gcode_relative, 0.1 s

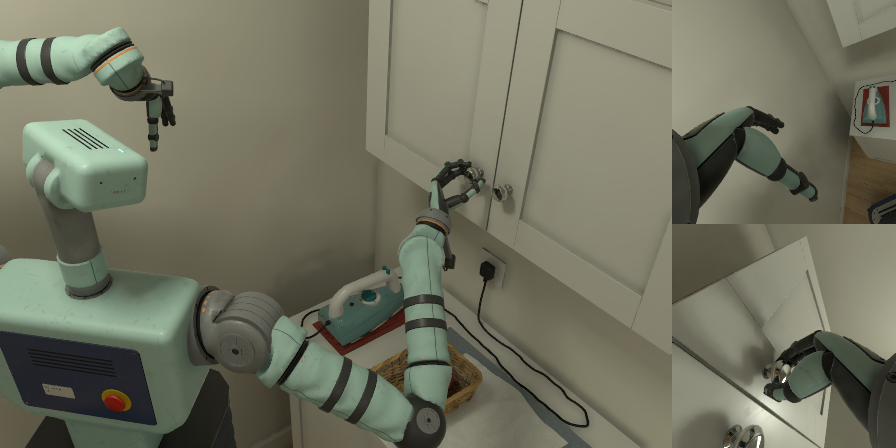R 407 -567 600, 51 -77 39, 77 60 19, 28, tips 13 18 105, 18 58 106, 3 59 105. L 289 -13 701, -2 -4 -100, -99 -11 2, 81, tips 13 10 103, 18 -89 104, 3 -89 105. Camera -687 -514 1253, 80 15 -58, 18 -98 -1

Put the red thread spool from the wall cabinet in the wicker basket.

T1 G91 G1 X0.0 Y0.0 Z0.0 A0.0 B0.0 C0.0 S11.3
T1 M100 (thumb) 1.0 10.3 -2.9
T1 M100 (index) -0.9 -7.3 -2.0
T1 M100 (middle) 0.0 -4.7 -0.8
